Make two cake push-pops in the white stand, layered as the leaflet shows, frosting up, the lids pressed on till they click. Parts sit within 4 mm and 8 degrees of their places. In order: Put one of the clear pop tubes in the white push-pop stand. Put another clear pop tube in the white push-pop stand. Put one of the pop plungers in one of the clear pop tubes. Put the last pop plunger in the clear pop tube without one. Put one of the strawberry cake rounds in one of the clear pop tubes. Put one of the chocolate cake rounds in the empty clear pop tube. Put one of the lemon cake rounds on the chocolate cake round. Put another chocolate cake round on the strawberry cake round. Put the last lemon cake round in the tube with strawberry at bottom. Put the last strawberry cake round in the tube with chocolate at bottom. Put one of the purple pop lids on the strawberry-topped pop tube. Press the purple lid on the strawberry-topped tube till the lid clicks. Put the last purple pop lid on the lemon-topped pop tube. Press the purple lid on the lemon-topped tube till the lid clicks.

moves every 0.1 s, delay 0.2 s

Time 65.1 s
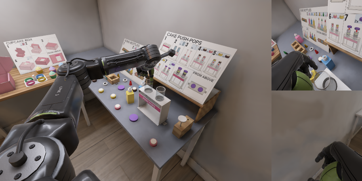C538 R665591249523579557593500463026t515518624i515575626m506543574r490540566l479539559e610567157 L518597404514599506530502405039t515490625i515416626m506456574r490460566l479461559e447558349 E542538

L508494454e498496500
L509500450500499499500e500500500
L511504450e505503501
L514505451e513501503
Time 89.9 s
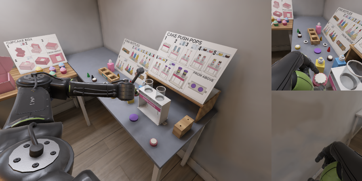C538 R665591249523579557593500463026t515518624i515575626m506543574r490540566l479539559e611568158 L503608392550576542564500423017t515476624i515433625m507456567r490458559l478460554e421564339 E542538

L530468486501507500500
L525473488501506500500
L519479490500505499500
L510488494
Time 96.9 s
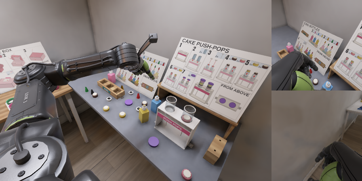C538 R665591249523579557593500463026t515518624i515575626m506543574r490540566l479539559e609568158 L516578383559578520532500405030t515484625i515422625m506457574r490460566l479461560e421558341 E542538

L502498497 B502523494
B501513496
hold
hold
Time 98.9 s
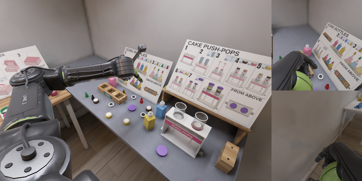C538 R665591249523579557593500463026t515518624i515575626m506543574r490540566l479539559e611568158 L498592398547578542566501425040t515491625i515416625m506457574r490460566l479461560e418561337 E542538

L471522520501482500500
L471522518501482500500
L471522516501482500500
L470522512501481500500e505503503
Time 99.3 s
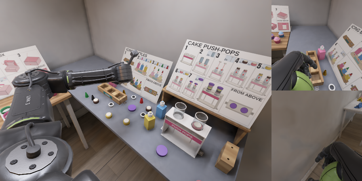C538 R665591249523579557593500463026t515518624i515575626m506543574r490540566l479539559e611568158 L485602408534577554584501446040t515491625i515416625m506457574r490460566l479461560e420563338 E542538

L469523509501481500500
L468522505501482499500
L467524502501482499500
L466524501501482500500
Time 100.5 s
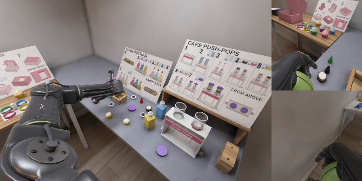C538 R665591249523579557593500463026t515518624i515575626m506543574r490540566l479539559e611568157 L441635414484575565597500524040t515491625i515416625m506457574r490460566l479461560e424580337 E542538

hold
hold
hold
hold
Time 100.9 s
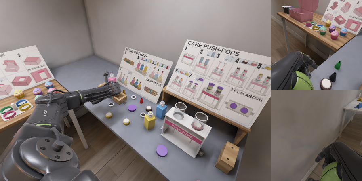C538 R665591249523579557593500463026t515518624i515575626m506543574r490540566l479539559e611568157 L435638414478574563594500533040t515491625i515416625m506457574r490460566l479461560e425583336 E542538

hold
hold
L500498499
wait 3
L495506506t500497500i500502500
L491514513501499500500t500493500i500506500m500500498r500500498l500499498
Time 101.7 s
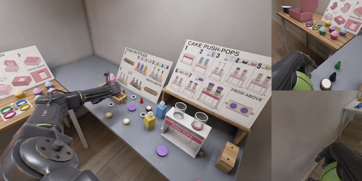C538 R665591249523579557593500463026t515518624i515575626m506543574r490540566l479539559e611568157 L436638414478574563594500533040t515491625i515416625m506457574r490460566l479461560e425583336 E542538

L491519515t500497500i500502500m501500500r499500500l501500500
L492520513t500494500i500506500m500500498r500500499l500500499
L494519509t500499500i500502500m500500501r500500501l500500501
L496518504t501495499i501506499m500500499r500500499l500500499
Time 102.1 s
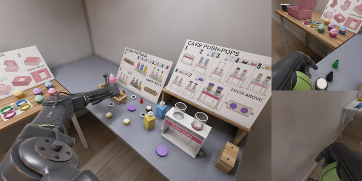C538 R665591249523579557593500463026t515518624i515575626m506543574r490540566l479539559e611568157 L432646420477574563594500534033t515486625i515419625m507457573r490460565l479461559e431587337 E542538

L498515501t501502500i500499500m500500501r500500501l500500501
L499511500t500502500m500500501
L500506499
hold
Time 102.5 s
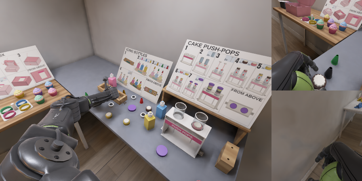C538 R665591249523579557593500463026t515518624i515575626m506543574r490540566l479539559e611568157 L431653422478574563594500534031t515485624i515422625m506457574r490460566l478461559e435591337 E542538

hold
L500499499
Lt500495500i500505500
hold
L501500499t500495500i500505500
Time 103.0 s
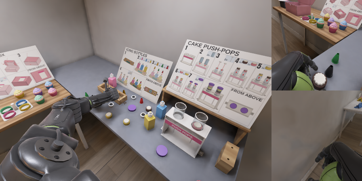C538 R665591249523579557593500463026t515518624i515575626m506543574r490540566l479539559e611568157 L431654422478574564594500534031t515485625i515422625m506457574r490460566l478461560e436591337 E542538

Lt500495500i500505500
Lt500496500i500505500
Lt500496500i500505500
Lt500495500i500503500
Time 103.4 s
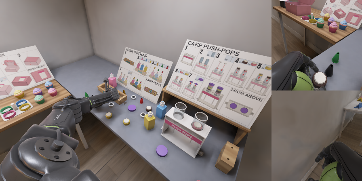C538 R665591249523579557593500463026t515518624i515575626m506543574r490540566l479539559e611568157 L431654422478574563594500534022t515479625i515428626m506457574r490460566l478461560e436591337 E542538

Lt500496499i500504499r500500499l501500499
Lt500495499i500506499m500500497r500500497l501500497
hold
Lt501493499i501508499m500500497r500500497
Li501507499m500500497r500500497l500500498
Lm500500497l500500498
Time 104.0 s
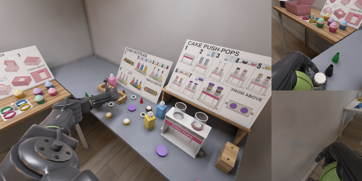C538 R665591249523579557593500463026t515518624i515575626m506543574r490540566l479539559e611568157 L431654422478574564594500534019t515477624i515431626m506457571r490460563l479461557e436591337 E542538

hold
L500497499t500494499m500500497r500499498l500499498
L500489498
L501481498500501501500
L505475496500503501500
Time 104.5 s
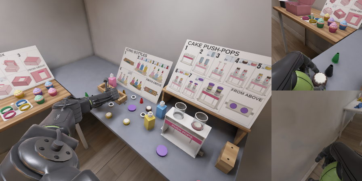C538 R665591249523579557593500463026t515518624i515575626m506543574r490540566l479539559e611568157 L432652421478574564594499534018t515476624i515431625m506456567r490459560l479460554e435591337 E542538

L510474493500507500500
L516475489500512500500
L523477486500516500500e475480495
L527480483500517500500e479480496
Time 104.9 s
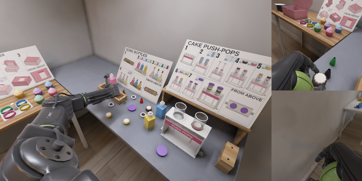C538 R665591249523579557593500463026t515518624i515575626m506543574r490540566l479539559e611568157 L436642419484574566597500523017t515476624i515432625m506457566r490459559l479460554e426585336 E542538

L529483482500518500500
L530485482500518500500
L529485483499518500500
L528485484499518500500
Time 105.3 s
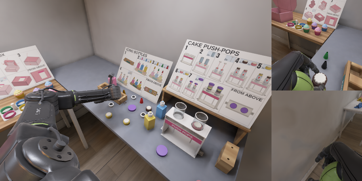C538 R665591249523579557593500463026t515518624i515575626m506543574r490540566l479539559e611568158 L450634412502574568600500497017t515476624i515432625m506457566r490459559l479460554e418577334 E542538

L528485484500518500500
L528485484500518500500
L528485484500518500500
L527485485500518499500
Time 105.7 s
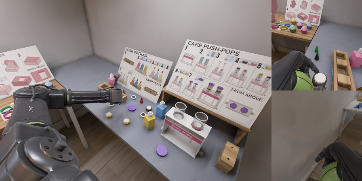C538 R665591249523579557593500463026t515518624i515575626m506543574r490540566l479539559e611568158 L463628405520574564595501470017t515476624i515432625m506457566r490459559l479460554e414572332 E542538

L527485485500518499500
L528485484500518500500
L528485484500518500500
L528485485500518500500
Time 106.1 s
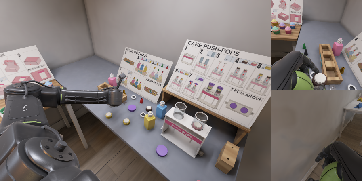C538 R665591249523579557593500463026t515518624i515575626m506543574r490540566l479539559e611568158 L476622398536574556584500445017t515476624i515432625m506457566r490459559l479460554e411568331 E542538

L528485486500518500500
L529485485500519500500
L529484485500519500500
L528485485500518500500
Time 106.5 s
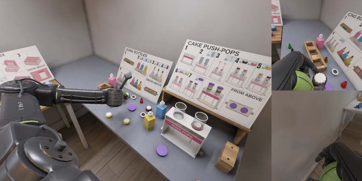C538 R665591249523579557593500463026t515518624i515575626m506543574r490540566l479539559e611568158 L489616391550574544565501424017t515476624i515432625m506457566r490459559l479460554e410565330 E542538

L528485485500518500500
L528485486500518500500
L529485485499518499500
L529485485499518499500
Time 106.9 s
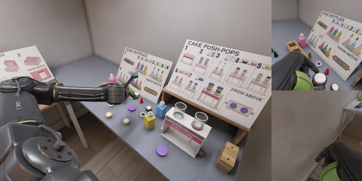C538 R665591249523579557593500463026t515518624i515575626m506543574r490540566l479539559e611568158 L502609384560574529542501409017t515476624i515432625m506457566r490459559l479460554e410564331 E542538

L529485486500518500500
L529485486500518500500
L529485486500518500500e510503507
L529485486500518500500
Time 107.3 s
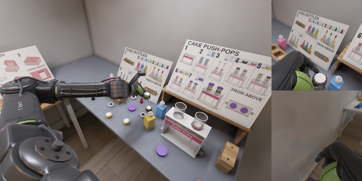C538 R665591249523579557593500463026t515518624i515575626m506543574r490540566l479539559e611568158 L516603377566575511516500401017t515476624i515432625m506457566r490459559l479460554e413566333 E542538

L529485485500518500500
L529485485500518500500
L529484486500518499500
L527486487500517499500
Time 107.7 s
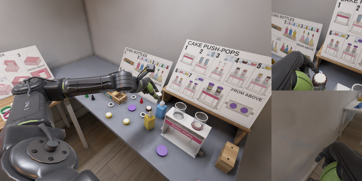C538 R665591249523579557593500463026t515518624i515575626m506543574r490540566l479539559e611568158 L529597370566575493489500401017t515476624i515432625m506457566r490459559l479460554e418569336 E542538

L523488488500514500500
L513492492500508500500
hold
hold
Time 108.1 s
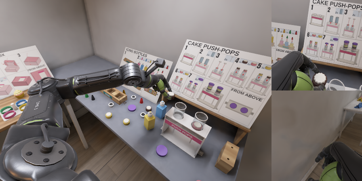C538 R665591249523579557593500463026t515518624i515575626m506543574r490540566l479539559e610568157 L539592365563575479469500405017t515476624i515432625m506457566r490459559l479460554e425572340 E542538

hold
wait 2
L499500500
L499500500
L499500500
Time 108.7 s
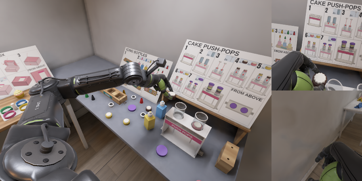C538 R665591249523579557593500463026t515518624i515575626m506543574r490540566l479539559e610568158 L539592365564574479469500405017t515476624i515432625m506457566r490459559l479460554e425572340 E542538

hold
hold
hold
L508501493
L516502487
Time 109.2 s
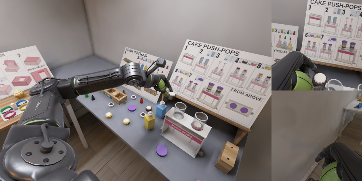C538 R665591249523579557593500463026t515518624i515575626m506543574r490540566l479539559e610568158 L539592365564574479469500405017t515476624i515432625m506457566r490459559l479460554e425572340 E542538

L518503485
L516503486
L513504489
L509505492
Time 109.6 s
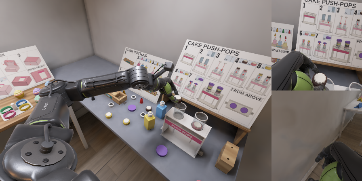C538 R665591249523579557593500463026t515518624i515575626m506543574r490540566l479539559e610568158 L546594360564574479469500405017t515476624i515432625m506457566r490459559l479460554e432576342 E542538

L505508495
L501508497
L500507499
L499506499
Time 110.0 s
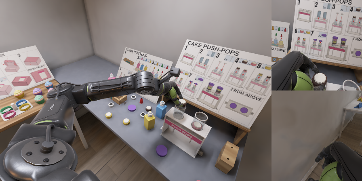C538 R665591249523579557593500463026t515518624i515575626m506543574r490540566l479539559e610568158 L549597357564574479469500405017t515476624i515432625m506457566r490459559l479460554e435579342 E542538

hold
hold
L499499500
hold
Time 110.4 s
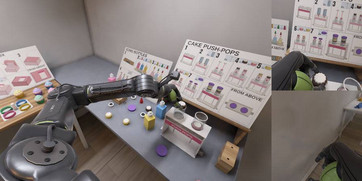C538 R665591249523579557593500463026t515518624i515575626m506543574r490540566l479539559e610568158 L549599357564574479469500405017t515476624i515432625m506457566r490459559l479460554e435580342 E542538

Lt501496499i500503499
Lt500499500i500501500
Lt500501500i500499500
Lt500504500i500497500
Lt500505500i500495500
Lt500508500i500491500m500500504r500500502l500500502
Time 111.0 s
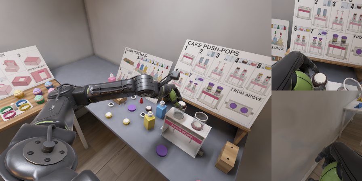C538 R665591249523579557593500463026t515518624i515575626m506543574r490540566l479539559e610568158 L549599357564574479469500405019t515478624i515430626m506457566r490459559l479460554e435580342 E542538

Lt500505500i500493500m500500506r500501504l500502503
Li500496500m500500506r500501504l501502503
Lm500500504r500500504l501501503
Lr500500502
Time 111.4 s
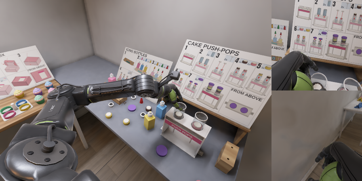C538 R665591249523579557593500463026t515518624i515575626m506543574r490540566l479539559e610568158 L549599357564574479469500405030t515484624i515422626m506457572r491460563l479461557e435580342 E542538

Lr500500502
Lm500500501l500500501
Ll500500501
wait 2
L494489500500498500500t500506500i500494500
L489482501500495500500e495490501
L480490501500489501500e490490499
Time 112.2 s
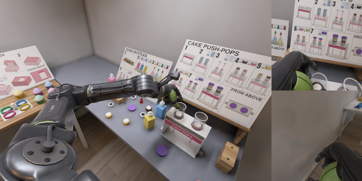C538 R665591249523579557593500463026t515518624i515575626m506543574r490540566l479539559e610568158 L549599357564574479470500405030t515484624i515422626m506457574r491460566l479461559e434579342 E542538

L472505502500484501500i500498500
L466517503500481501500
L464522503499481501500t500501500
L464524503499481501500
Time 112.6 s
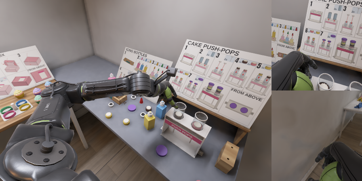C538 R665591249523579557593500463026t515518624i515575626m506543574r490540566l479539559e610568158 L539597359566575492488500401039t515490624i515416626m506457574r491460566l479461559e428576340 E542538

L466523504500481501500
L467523504500481501500
L467523503500482501500
L466523503500482501500
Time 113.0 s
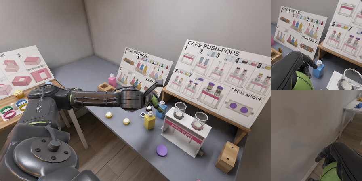C538 R665591249523579557593500463026t515518624i515575626m506543574r490540566l479539559e611568158 L524608361564576510517499401039t515491624i515416626m506457574r491460566l479461559e421576336 E542538

L467523503500481501500
L467523503499481501500
L467523503499481501500
L467522504500481501500
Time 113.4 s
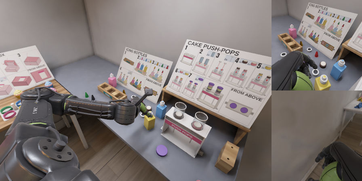C538 R665591249523579557593500463026t515518624i515575626m506543574r490540566l479539559e611568158 L510619364558577527544499410039t515491624i515416626m506457574r491460566l479461559e417577333 E542538

L468522504500481501500
L468523504500481501500
L468523503499481502500e500505498
L471521503499483502500e501504499
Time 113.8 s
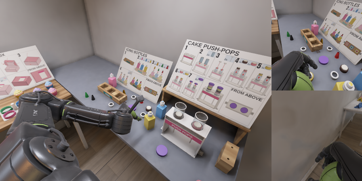C538 R665591249523579557593500463026t515518624i515575626m506543574r490540566l479539559e611568158 L495629366547578542568499426039t515491624i515416626m506457574r491460566l479461559e416580331 E542538

L476517503500486501500
L485510502500491500500
hold
hold
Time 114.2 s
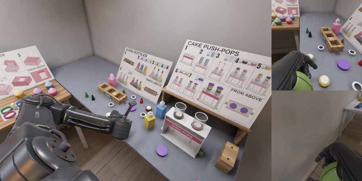C538 R665591249523579557593500463026t515518624i515575626m506543574r490540566l479539559e611568158 L483638368534579551583500444039t515491624i515416626m506457574r491460566l479461559e416581330 E542538

L500499499
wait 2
L502507507t500498500i500502500
L505515514t500494500i500505500m500500498r499500498l500499499
L505519517t500498500i500501500m500499500r499500500l500499500
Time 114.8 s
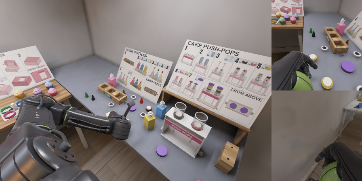C538 R665591249523579557593500463026t515518624i515575626m506543574r490540566l479539559e611568158 L483638368534579552584500445039t515491624i515416626m506457574r491460566l479461559e416582331 E542538

L505520516t500494500i500505500m500500498r500500499l500499499
L503520511t500499500i500502500m500500501r500500501l500500501
L501518505t500495500i500506500m500500498r500500499l500500499
L500515501t500501500i500499500m500500501r500500501l500501501
